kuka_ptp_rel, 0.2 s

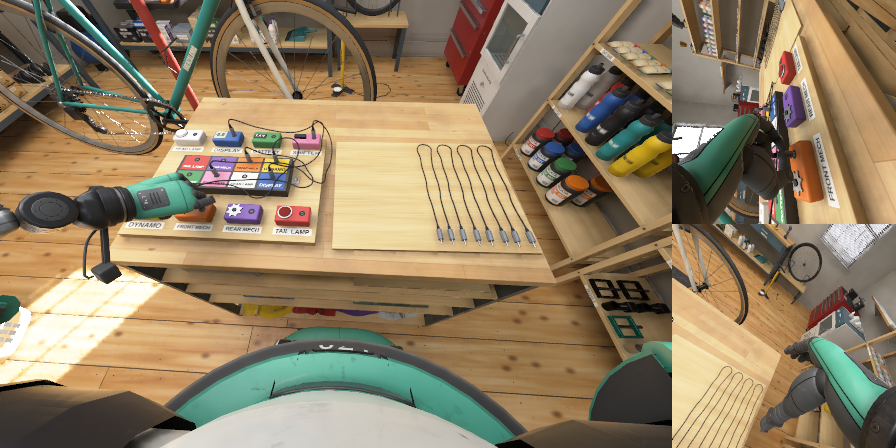R joints 119 52 -75 80 -99 92 -154, 572 -302 430, 0 0 -100, 100 0 0, 96, tips 15 -12 123, 21 106 124, 4 106 125, -13 107 122, -28 104 102. L joints 65 105 -89 129 113 -11 -86, 403 330 60, 56 14 -82, -34 94 -8, 0, tips 17 -36 107, 18 -57 110, 7 -45 63, -10 -43 56, -22 -42 51. Torso joints 255. Base. Head 3 53. Camera 121 2 472, 51 3 -86, 5 -100 -1

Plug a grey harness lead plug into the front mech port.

L: GRIP(0.6)
L: SET_middle({middle_x 0.0, middle_y 0.0, middle_z -1.1})
